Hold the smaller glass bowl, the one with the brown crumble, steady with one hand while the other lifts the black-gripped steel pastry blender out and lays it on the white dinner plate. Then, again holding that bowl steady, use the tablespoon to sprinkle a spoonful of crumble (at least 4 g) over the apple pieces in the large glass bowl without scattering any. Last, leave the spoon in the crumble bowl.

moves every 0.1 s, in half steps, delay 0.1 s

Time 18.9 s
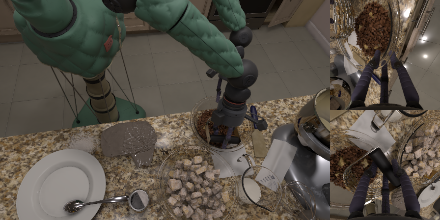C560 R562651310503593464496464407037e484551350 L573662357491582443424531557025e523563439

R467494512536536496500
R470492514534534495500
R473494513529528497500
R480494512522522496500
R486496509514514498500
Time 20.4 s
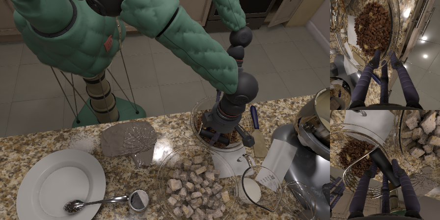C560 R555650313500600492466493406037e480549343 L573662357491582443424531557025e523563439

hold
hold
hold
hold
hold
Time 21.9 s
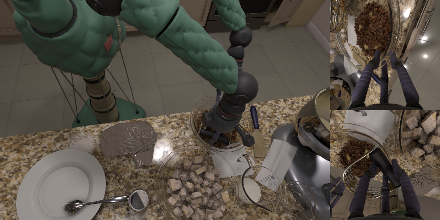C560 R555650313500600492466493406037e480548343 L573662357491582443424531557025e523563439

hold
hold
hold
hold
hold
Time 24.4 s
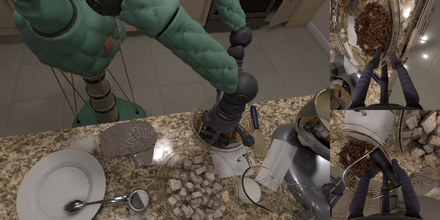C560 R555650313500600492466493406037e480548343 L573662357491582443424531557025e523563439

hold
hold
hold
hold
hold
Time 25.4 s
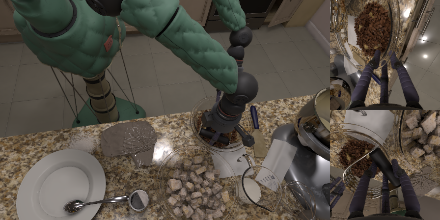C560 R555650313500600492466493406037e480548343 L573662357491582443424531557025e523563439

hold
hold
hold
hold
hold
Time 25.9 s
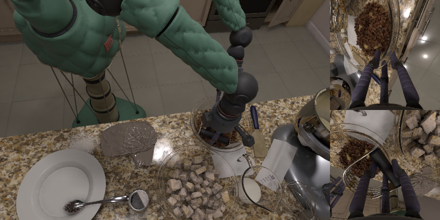C560 R555650313500600492466493406037e480548343 L573662357491582443424531557025e523563439

hold
hold
hold
hold
hold
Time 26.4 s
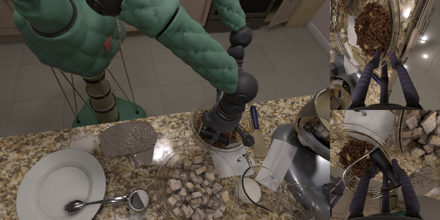C560 R555650313500600492466493406037e480548343 L573662357491582443424531557025e523563439

hold
hold
hold
hold
hold
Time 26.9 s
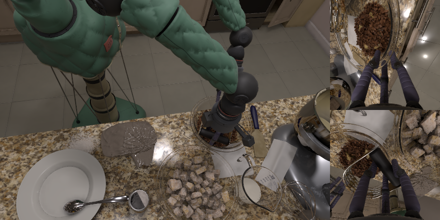C560 R555650313500600492466493406037e480548343 L573662357491582443424531557025e523563439

hold
hold
hold
hold
hold
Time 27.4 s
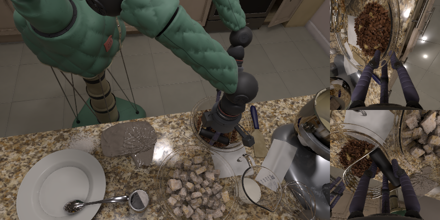C560 R555650313500600492466493406037e480548343 L573662357491582443424531557025e523563439

hold
hold
hold
hold
hold
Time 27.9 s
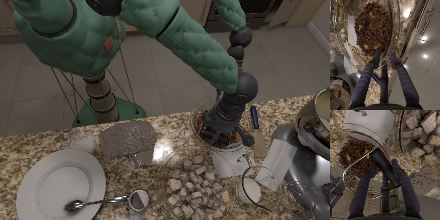C560 R555650313500600492466493406037e480548343 L573662357491582443424531557025e523563439

hold
hold
hold
hold
hold
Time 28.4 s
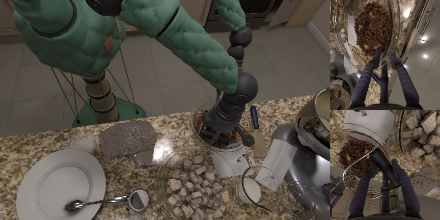C560 R555650313500600492466493406037e480548343 L573662357491582443424531557025e523563439

hold
hold
hold
hold
hold
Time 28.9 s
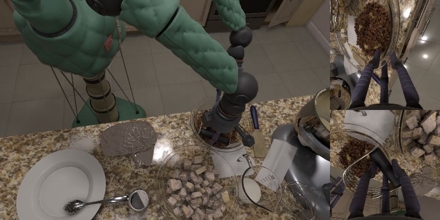C560 R555650313500600492466493406037e480548343 L573662357491582443424531557025e523563439

hold
hold
hold
hold
hold
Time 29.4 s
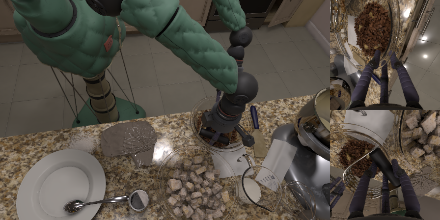C560 R555650313500600492466493406037e480548343 L573662357491582443424531557025e523563439

hold
hold
hold
R479492498500502500500
R453486491498506499500
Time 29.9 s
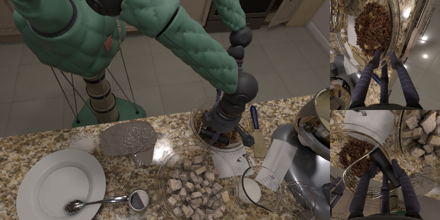C560 R555650313500600492466493406037e480548343 L573662357491582443424531557025e523563439

R418480480498510499500
R389476472497512501500
R368476464499514502500
R356478462498516504500e414444474
R352484460498516504500
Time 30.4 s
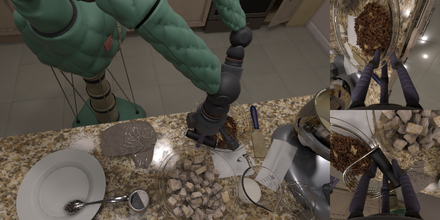C560 R540648309500600491461492408037e470539339 L573662357491582443424531557025e523563439

R351488462496516503500
R351492462496516503500
R351496462496516503500
R351500462498516504500
R351502462498516504500
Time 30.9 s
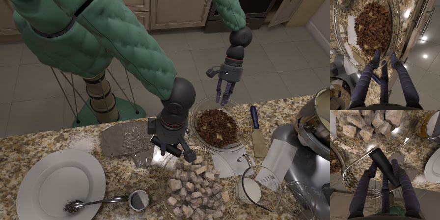C560 R512646301498599489452490413037e452528335 L573662357491582443424531557025e523563439

R352502460496516503500
R351502462496516503500
R351502462496516503500
R351504462496516503500
R351504462496516503500
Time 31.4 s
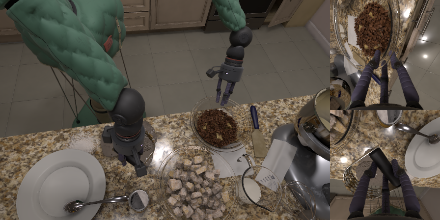C560 R484647293496599488443487419037e436522332 L573662357491582443424531557025e523563439

R352504460496518503500
R351506462496518503500
R352510460496516503500e439502496
R353518463498516504500
R356530462496516503500
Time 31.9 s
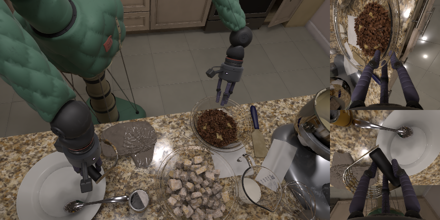C560 R455649285493599486434485426037e422519331 L573662357491582443424531557025e523563439

R362546463496516503500
R371564467496516503500
R389580472497514501500
R408588477497512501500
R436580485
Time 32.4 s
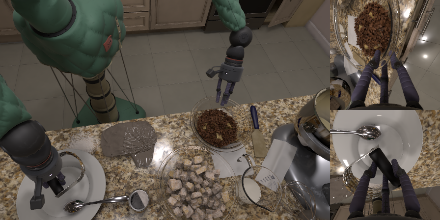C560 R430659277490599486427483434037e413525327 L573662357491582443424531557025e523563439

R460564491
R479546496
R491534500497502501514
R496520503
hold
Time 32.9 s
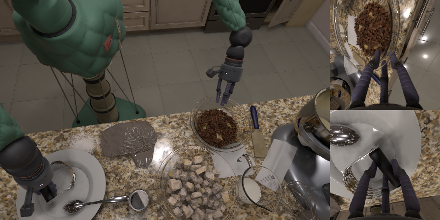C560 R421672275490598485425483436037e411535322 L573662357491582443424531557025e523563439

R501500503500500500500
R500498504
hold
hold
hold
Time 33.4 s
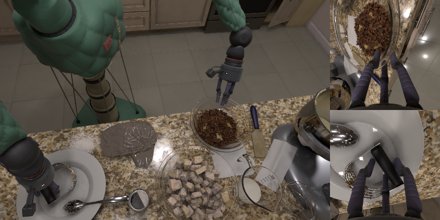C560 R421674275489598485425482437051e411536321 L573662357491582443424531557025e523563439

hold
hold
hold
hold
hold
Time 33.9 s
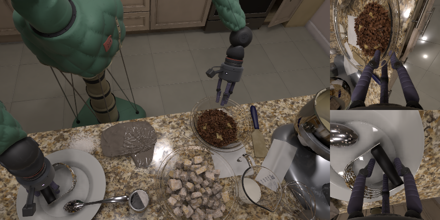C560 R421674275489598485425482436051e411536321 L573662357491582443424531557025e523563439

hold
hold
hold
hold
hold
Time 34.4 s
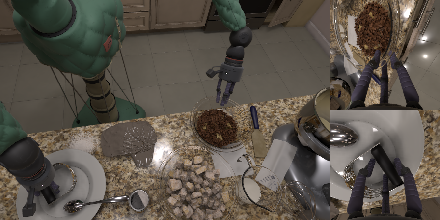C560 R421674275489598485425482436051e411536321 L573662357491582443424531557025e523563439

hold
hold
hold
hold
hold
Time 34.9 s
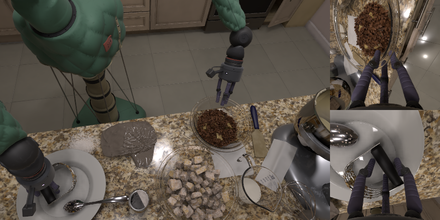C560 R421674275489598485425482436051e411536321 L573662357491582443424531557025e523563439

hold
hold
hold
hold
hold
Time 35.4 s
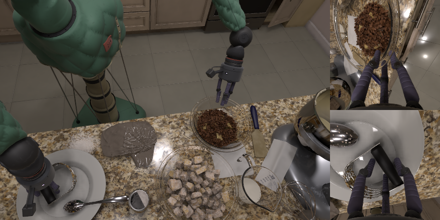C560 R421674275489598485425482436051e411536321 L573662357491582443424531557025e523563439

hold
hold
hold
hold
hold
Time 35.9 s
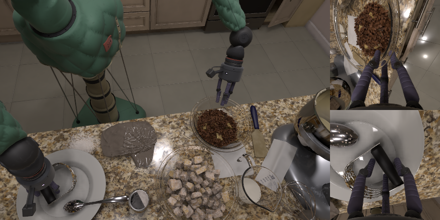C560 R421674275489598485425482436051e411536321 L573662357491582443424531557025e523563439

hold
hold
hold
hold
hold
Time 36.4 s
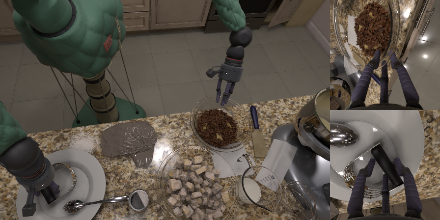C560 R421674275489598485425482436051e411536321 L573662357491582443424531557025e523563439

hold
hold
hold
hold
hold
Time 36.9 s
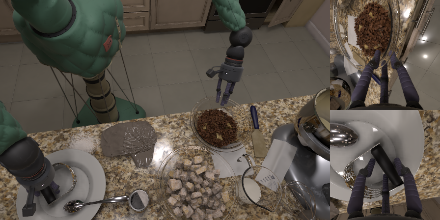C560 R421674275489598485425482436051e411536321 L573662357491582443424531557025e523563439

hold
hold
hold
hold
hold
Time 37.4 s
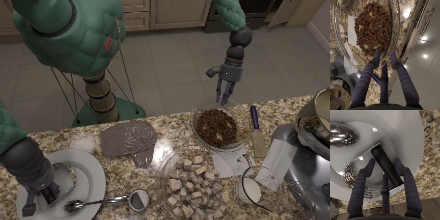C560 R421674275489598485425482436051e411536321 L573662357491582443424531557025e523563439

hold
hold
hold
hold
hold
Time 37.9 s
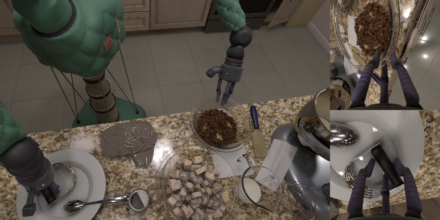C560 R421674275489598485425482436051e411536321 L573662357491582443424531557025e523563439

hold
hold
hold
hold
hold
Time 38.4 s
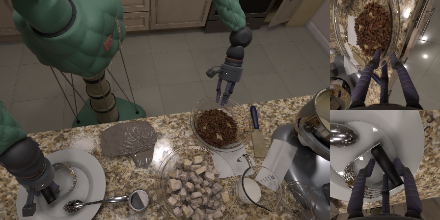C560 R421674275489598485425482436051e411536321 L573662357491582443424531557025e523563439

hold
hold
hold
hold
hold
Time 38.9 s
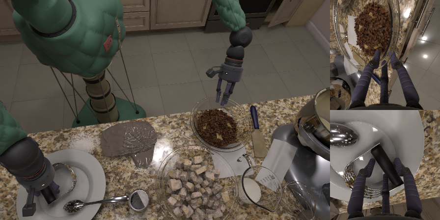C560 R421674275489598485425482436051e411536321 L573662357491582443424531557025e523563439

hold
hold
hold
hold
hold
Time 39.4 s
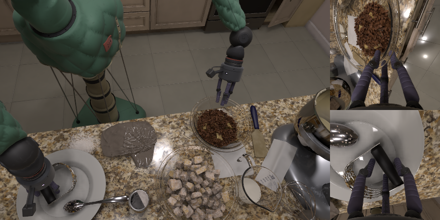C560 R421674275489598485425482436051e411536321 L573662357491582443424531557025e523563439

hold
hold
hold
hold
hold
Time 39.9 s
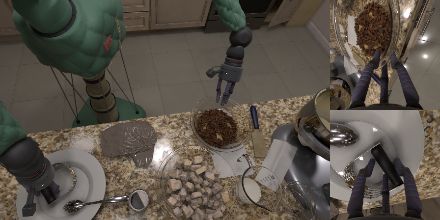C560 R421674275489598485425482436051e411536321 L573662357491582443424531557025e523563439

hold
hold
hold
hold
hold
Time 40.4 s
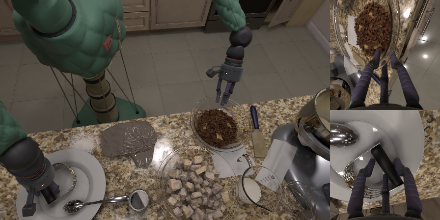C560 R421674275489598485425482436051e411536321 L573662357491582443424531557025e523563439

hold
hold
hold
hold
hold
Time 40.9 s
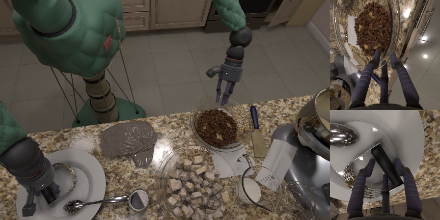C560 R421674275489598485425482436051e411536321 L573662357491582443424531557025e523563439

hold
hold
hold
hold
hold
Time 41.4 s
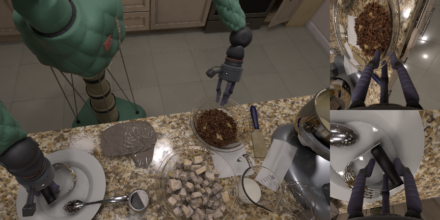C560 R421674275489598485425482436051e411536321 L573662357491582443424531557025e523563439

hold
hold
hold
hold
hold
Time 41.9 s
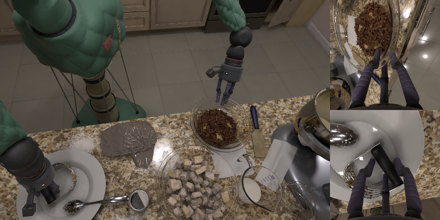C560 R421674275489598485425482436051e411536321 L573662357491582443424531557025e523563439

hold
hold
hold
hold
hold
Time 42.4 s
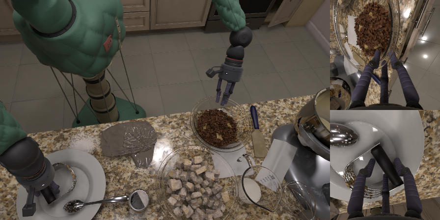C560 R421674275489598485425482436051e411536321 L573662357491582443424531557025e523563439

hold
hold
hold
hold
hold
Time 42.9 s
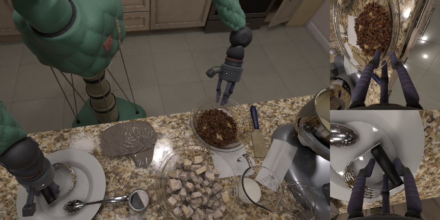C560 R421674275489598485425482436051e411536321 L573662357491582443424531557025e523563439

hold
hold
hold
hold
hold
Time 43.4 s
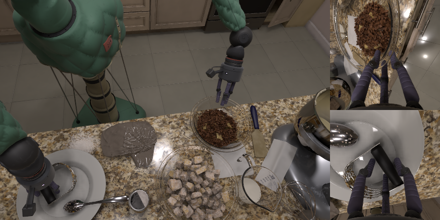C560 R421674275489598485425482436051e411536321 L573662357491582443424531557025e523563439

hold
hold
hold
R502474505
R504448509500498500481
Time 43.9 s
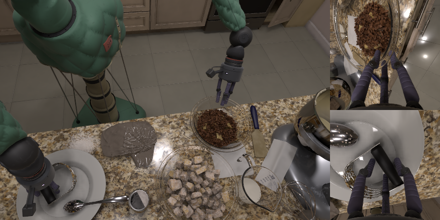C560 R421674275489598485425482436051e411536321 L573662357491582443424531557025e523563439

R511410513498494504500
R521390515496488507500
R531404514494476512500
R537434512493466519500
R541464508491458522500e526494532
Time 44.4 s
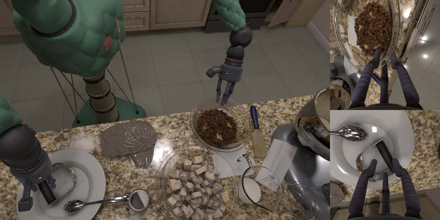C560 R424660277488598483429479433035e411525328 L573662357491582443424531557025e523564439

R543480504490454524500e530510524
R544484502490452524500e529512522
R543486504490452524500e528512519
R544486502490452524500
R544486502490452524500
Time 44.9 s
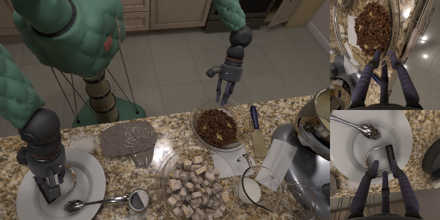C560 R432655278479594472456466417032e416524333 L573662357491582443424531557025e523564439

R546486503489452526500
R546486503489452526500
R546486503487452525500
R546488503488452523500
R547490504488452523500
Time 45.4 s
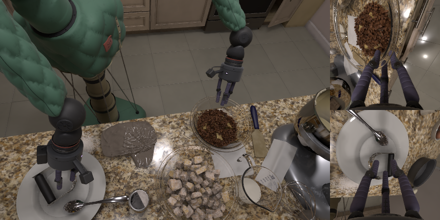C560 R441653278475587459490455411032e421526336 L573662357491582443424531557025e523564439

R547490504490452524500
R547490504490452524500
R547492504490452524500
R549492505490454524500
R552492504488452523500
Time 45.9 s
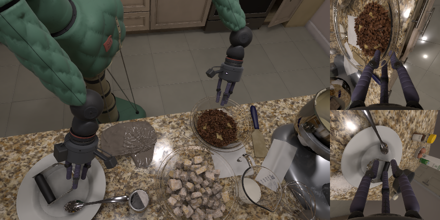C560 R450652278477580445526451417032e426528337 L573662357491582443424531557025e523563439

R552494504488452523500
R552496504487452525500
R552496504489452526500
R552496504489452526500
R552496504490452524500
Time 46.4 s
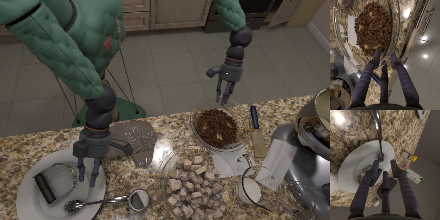C560 R460651278483572433558452434032e431531338 L573662357491582443424531557025e523563439

R552498504488452523500
R551502501488452523500e516524504
R547512500488454523500
R539536491491456522500
R530558482493462519500
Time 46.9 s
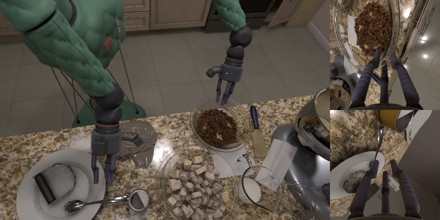C560 R470652278495566425582460460032e434535339 L573662357491582443424531557025e523563439

R518570478494470515500
R508566480495478509500
R503546486
hold
hold
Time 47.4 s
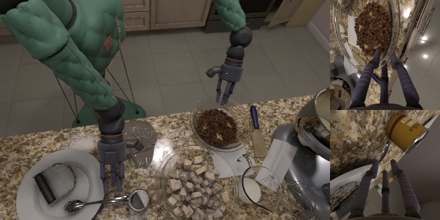C560 R475664274503562422592468478032e437546334 L573662357491582443424531557025e523563439

R499498502
hold
R498496504499500502500
hold
hold
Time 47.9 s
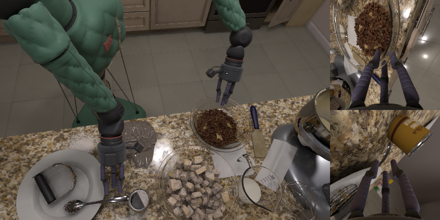C560 R475665273504562422592468479032e437548334 L573662357491582443424531557025e523563439

hold
hold
hold
hold
hold
